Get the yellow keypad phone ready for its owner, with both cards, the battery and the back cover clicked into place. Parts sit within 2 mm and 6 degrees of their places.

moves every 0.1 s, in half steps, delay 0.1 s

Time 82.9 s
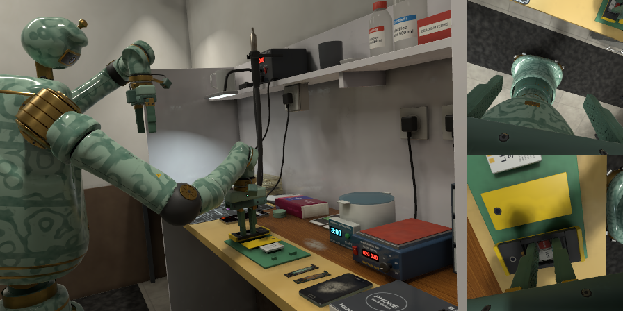C506 R501583501500600499410500456020e466544441 L431506520500600501549501413110e398453584

R500500502
R500500502498500500480
R502502502
R502502502500500500500
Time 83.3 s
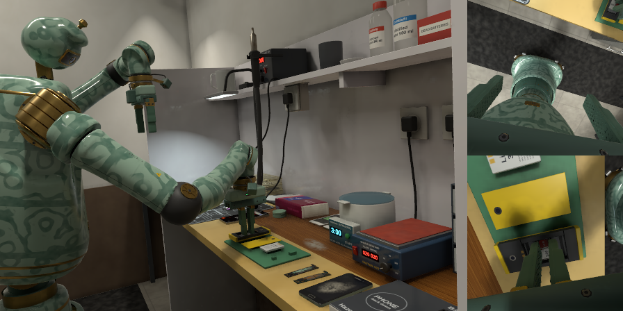C506 R501583501500600499410499456000e466544441 L431506520500600501549501413110e398453584

hold
R502504500
R502508500
R502510502
R502514502
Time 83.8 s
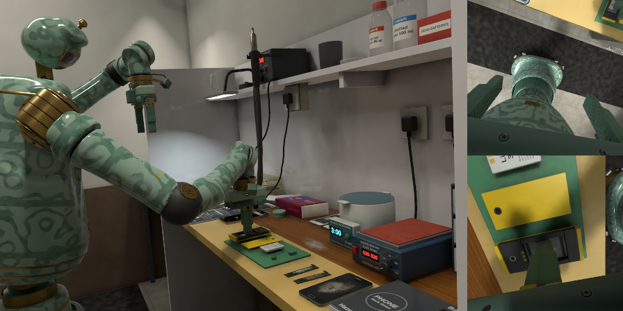C506 R501584501500600499410500456000e465544441 L431506520500600501549501413110e398453584

R502518502
hold
hold
R500508500
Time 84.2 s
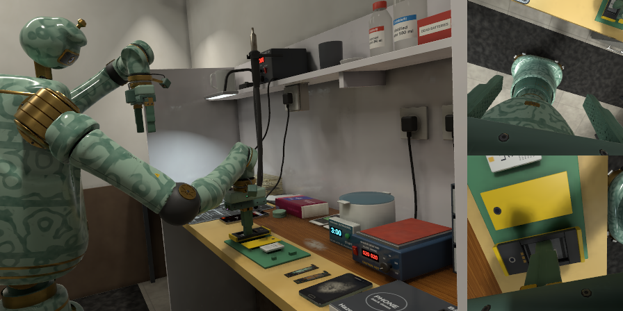C506 R501584501500600499410500456000e465544441 L431506520500600501549501413110e398453584

R500500500e498504498
R502490500e500500498
R502482500500500500540
R502484500500500500540
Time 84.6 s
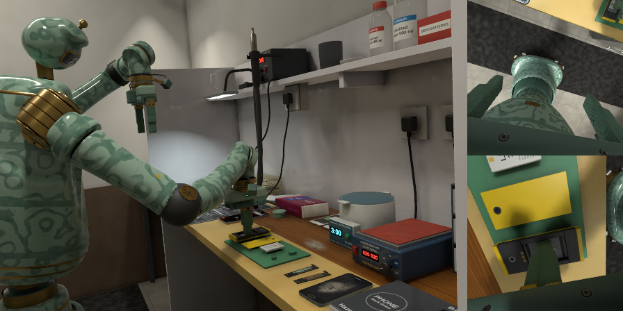C506 R501582501500600499410500456000e466544441 L431506520499600501549501413110e398453584

R502490502500500500540
R502496502500500500529
hold
hold
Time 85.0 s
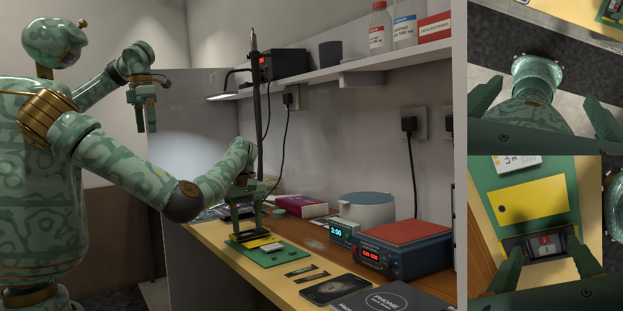C506 R501580501500600499410500456066e466543441 L431506520500600501549501413110e398453584

hold
hold
R508498490
R516494474
R528490456
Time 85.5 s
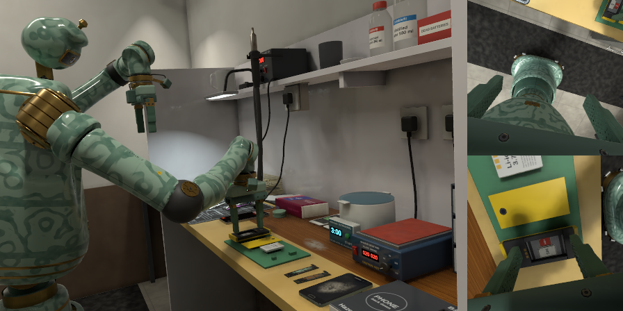C506 R502579498500600499410500456066e467542439 L431506520500600501549501413110e398453584

R538490440
R544492426e502494450
R548498420500502500500
R540510434
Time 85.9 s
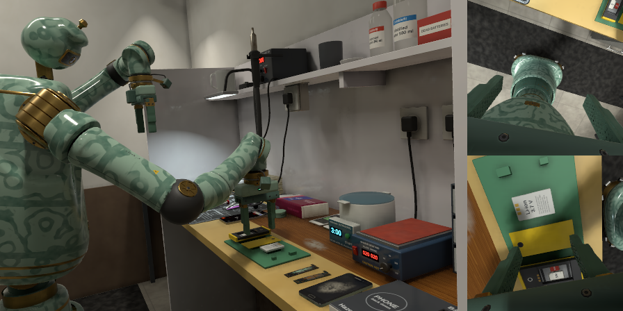C506 R511577483500600500410500456066e468541429 L431506520500600501549501413110e398453584

R530522454
R518522476500500500500
R506516492
R502510498
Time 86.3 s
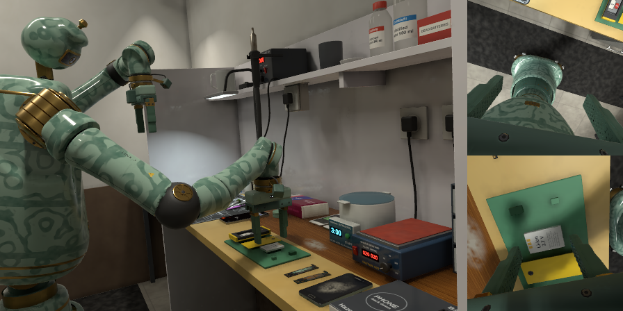C506 R515581476500600500410500457066e467542426 L431506520500600501549501413110e398453584

hold
R502502502
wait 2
R502510502
R502516500
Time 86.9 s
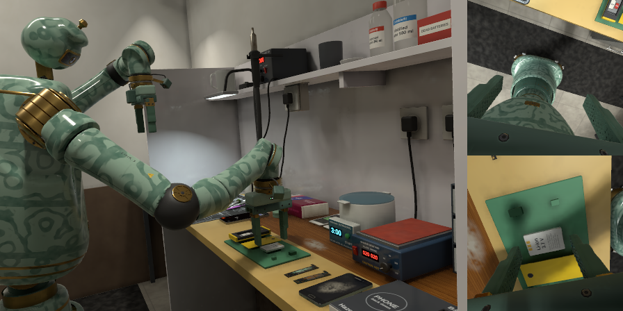C506 R515581476500600500410500457066e466542426 L431506520500600501549501413110e398453584

R502518500
R502516502
R502512502
R502508500
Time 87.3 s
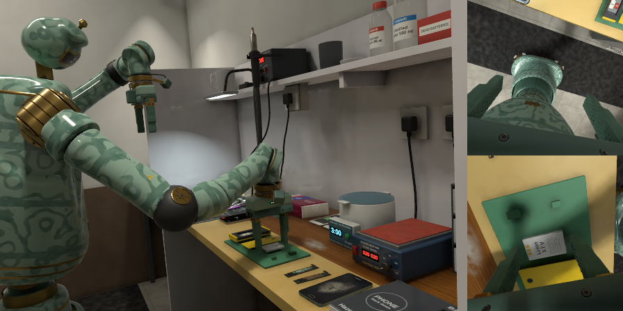C506 R515584476500600500410500457066e465543426 L431506520500600501549501413110e398453584

hold
hold
hold
R502502502500498500486
hold
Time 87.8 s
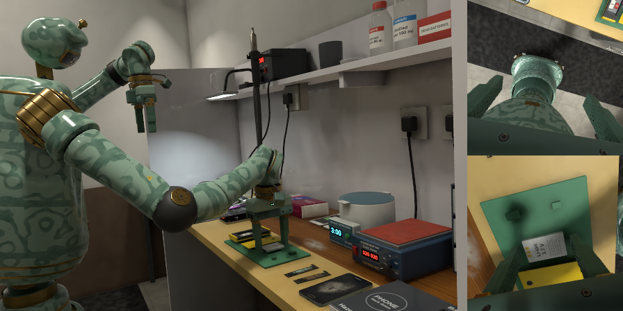C506 R515585476500600500410500457066e465543426 L431506520500600501549501413110e398453584

hold
hold
R500498502
R500488504
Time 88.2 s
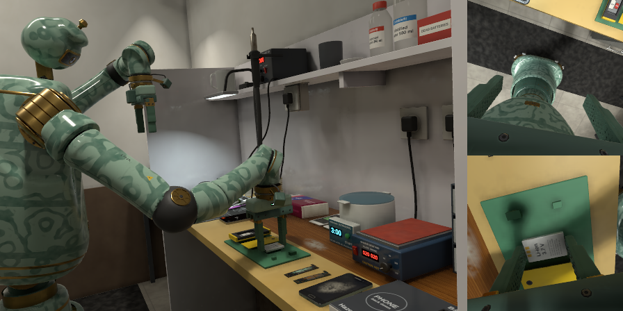C506 R515585476500600500410500456053e465543426 L431506520500600501549501413110e398453584

R496478512
R488468524
R478466544e510490520
R466472564e510492534
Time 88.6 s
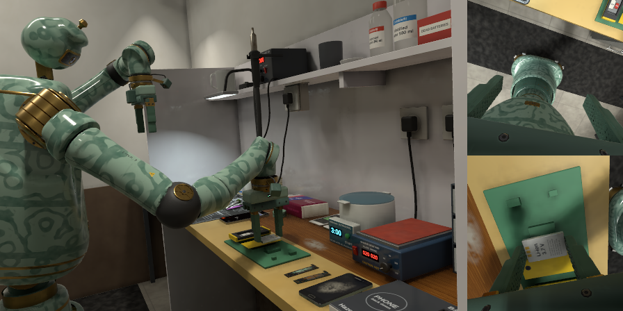C506 R513579480500600500410500456054e467541427 L431506520500600501549501413110e398453584

R460484576e510494542
R458496578498502502500e504500546
R462506570
R470514556500500500500
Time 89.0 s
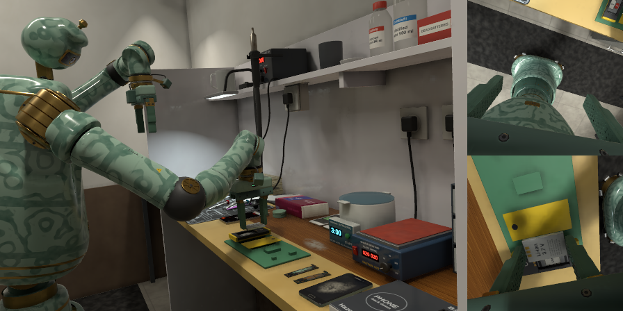C506 R503576498500600499410499457054e468541438 L431507520499600501549501413110e398453584

R482516536
R492516516
R500512506
hold
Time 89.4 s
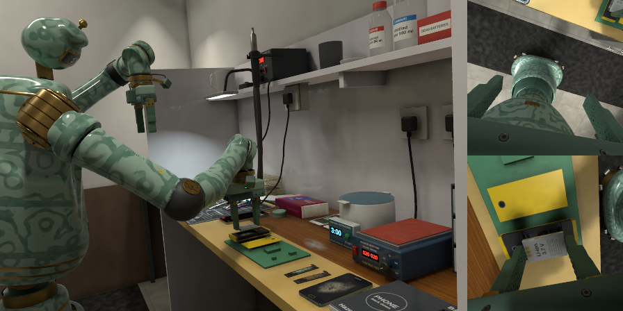C506 R500579502500600499410500456054e467542442 L431506520500600501549501413110e398453584

hold
hold
R502510500
R502516502
R502516502500498502500
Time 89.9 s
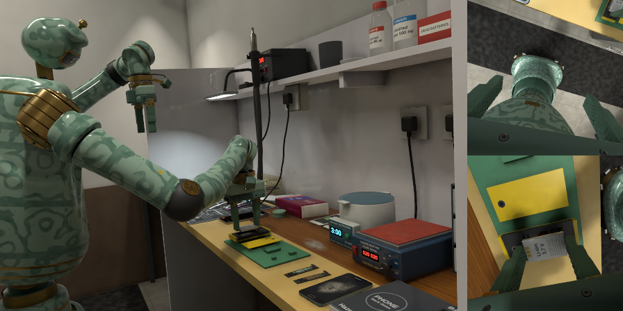C506 R500579502500600499410500456054e467543442 L431506520500600501549501413110e398453584

R502512500
R502510500500500500500
R502508502
hold
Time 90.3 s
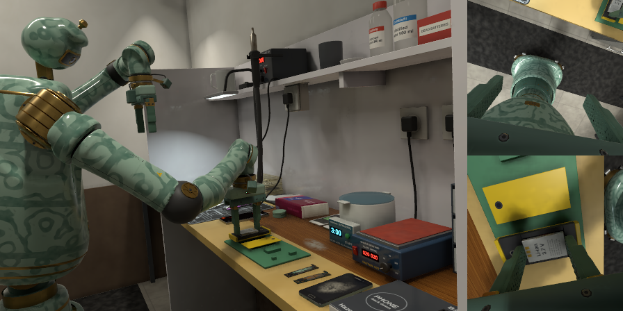C506 R501582502499600499410499456054e466544442 L431506520500600501549501413110e398453584

hold
hold
R502502500500500500505
hold
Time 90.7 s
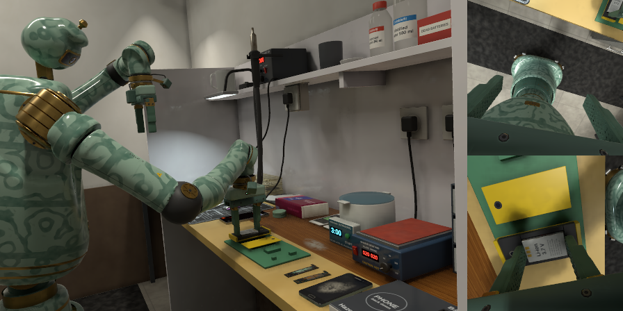C506 R501582502500600499410499456059e466544442 L431506520500600501549501413110e398453584

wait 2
R502500502
R502498502
R500498502
R500498500
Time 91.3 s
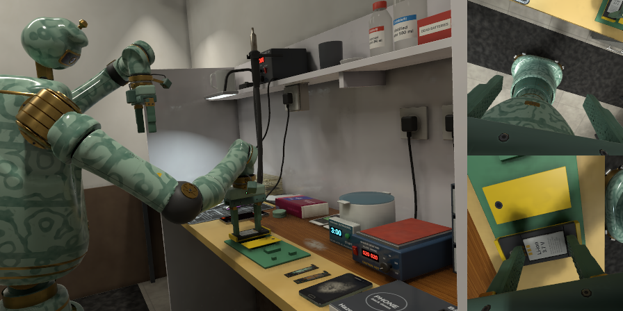C506 R501582503500600499410499456059e466544442 L431506520500600501549501413110e398453584

R502500500
hold
R502502502500500500470
hold
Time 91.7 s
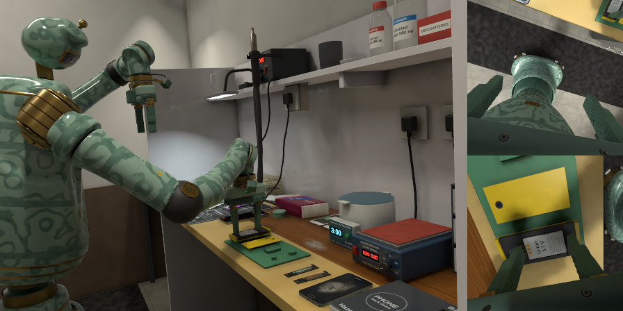C506 R500581502500600499410499456059e466543442 L431506520500600501549501413110e398453584

hold
hold
hold
R502506502
R502512502
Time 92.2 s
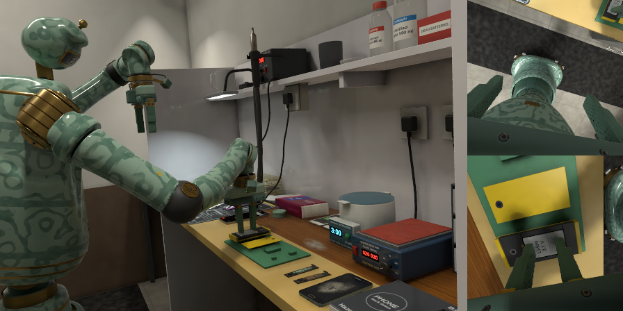C506 R500581503500600499410499456029e466543442 L431506520500600501549501413110e398453584

R500514500
R500514500
R502518500
R502522500
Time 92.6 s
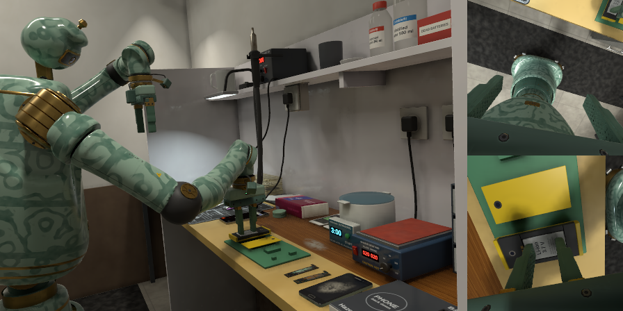C506 R500583503500600499410500456029e465544442 L431506520500600501549501413110e398453584

R502528500
R502532500
hold
R502530500
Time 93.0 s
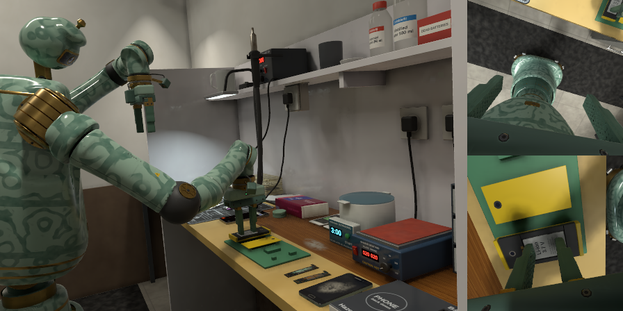C506 R500583503500600499410500456029e465544443 L430506520500600501549501413110e398453584

R502516500
R500500500
R500488500e502498498
R502478502500500500540
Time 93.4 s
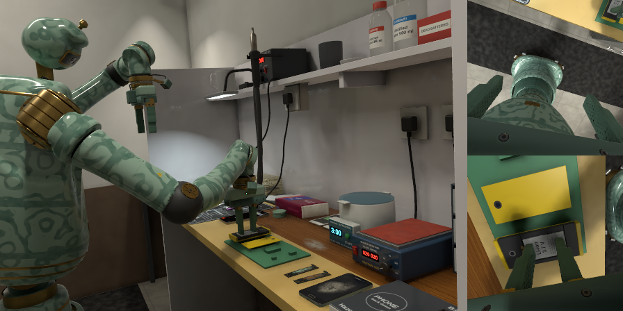C506 R501582503500600499410499456029e466544442 L431507520499600501549501413110e398453584

R500480502500500500540
R502490500500500500540
R504498500500500500540
R502500502500500500540
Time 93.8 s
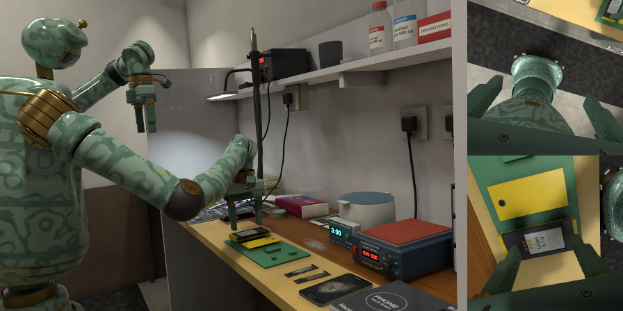C506 R501578503500600499410499456098e467542442 L431506520500600501549501413110e398453584

R500502502500500500512
hold
hold
hold
R510498490
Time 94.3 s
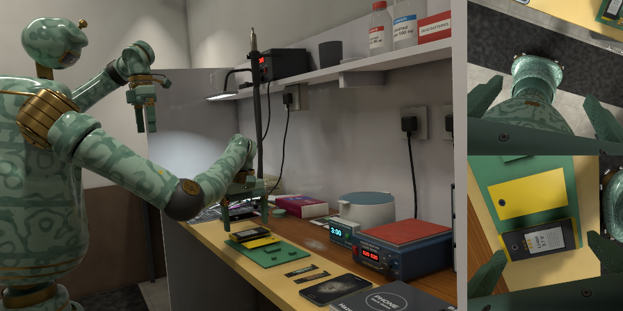C506 R500578503500600499410500456110e467542442 L431506520500600501549501413110e398453584

R518496476
R528496458
R536502448
R534516452500502500500
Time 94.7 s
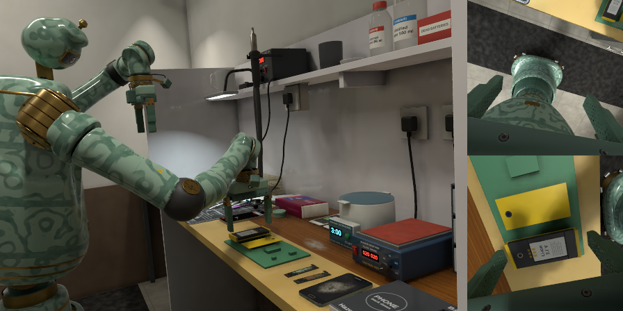C506 R505577496500600499410500456110e468541436 L431506520500600501549501413110e398453584

R528528462e486516480
R516526480
R506518494500500500500
R502510500
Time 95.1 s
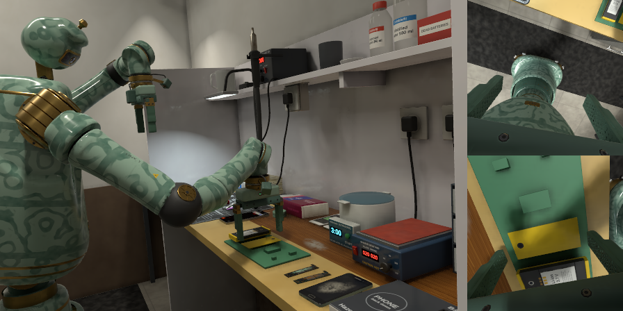C506 R509581489500600499410499456110e466543434 L431506520500600501549501413110e398453584

hold
hold
R500510502
R500516502
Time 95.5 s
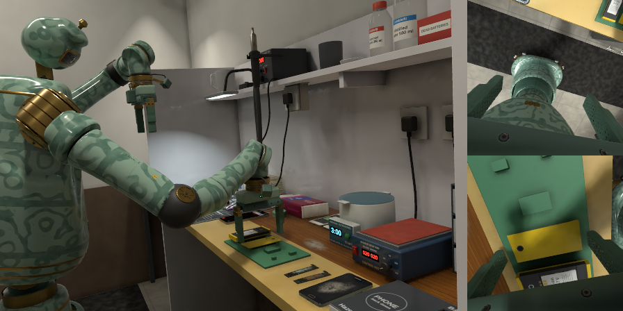C506 R509582489500600500410500457110e466544434 L431506520500600501549501413110e398453584

R500518500
R502516500
R502512502
hold
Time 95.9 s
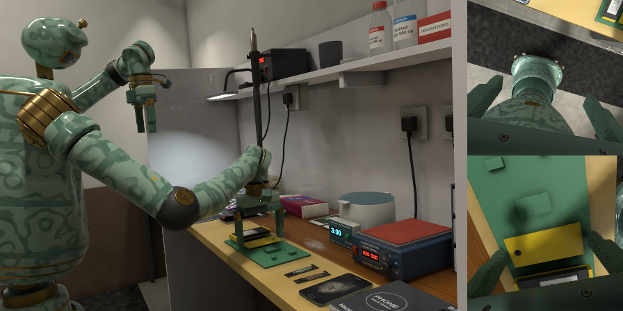C506 R509585489500600499410499457110e465545434 L431506520500600501549501413110e398453584

R502504502
hold
hold
R502502500500498500488
hold
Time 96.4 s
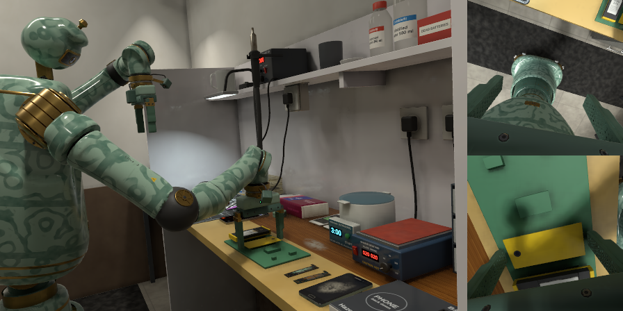C506 R509586489500600499410500456110e465545434 L431506520500600501549501413110e398453584

hold
hold
hold
R502494502
R500484504
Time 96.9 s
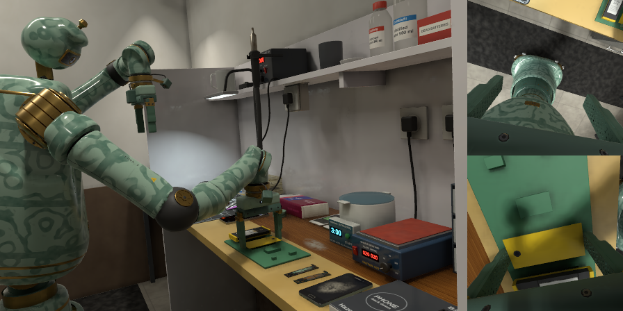C506 R509585489500600500410500456099e465545434 L431506520500600501549501413110e398453584

R496472512
R490464524498500500500
R482464542
R474470558
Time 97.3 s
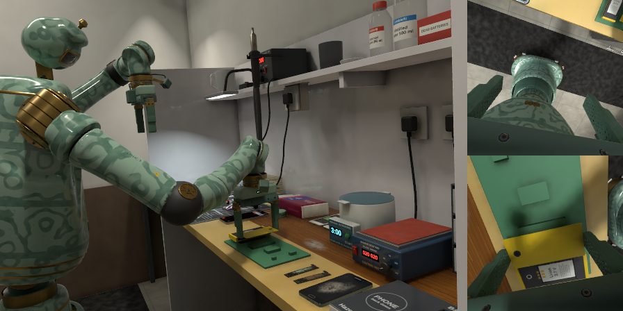C506 R507578494500600499410500456099e468541437 L431506520500600501549501413110e398453584

R476488554
R482504542e494506530
R490510526
R498510512
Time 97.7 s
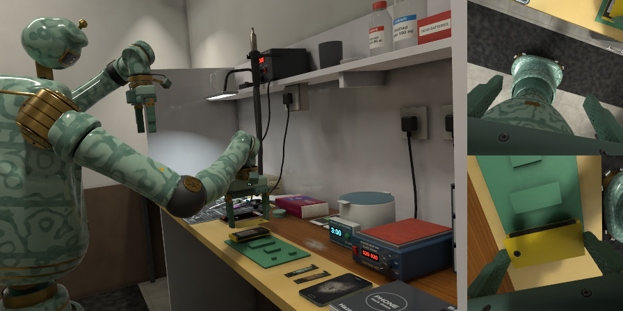C506 R502576503500600499410500456099e468541443 L431507520500600501549501413110e398453584

R500508504
hold
hold
hold
R502512500
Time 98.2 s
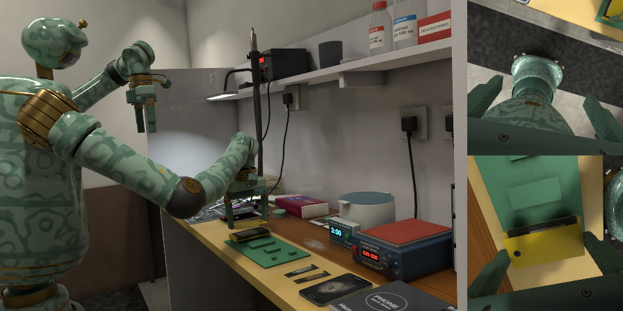C506 R502577504500600499410500456099e467542444 L431506520500600501549501413110e398453584

R502520500
R502520502
R502518502
R502514500
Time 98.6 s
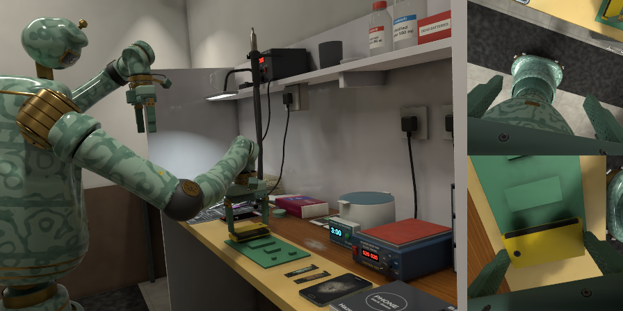C506 R502580504500600499410500456099e466543444 L431506520500600501549501413110e398453584

R502510500
hold
hold
hold
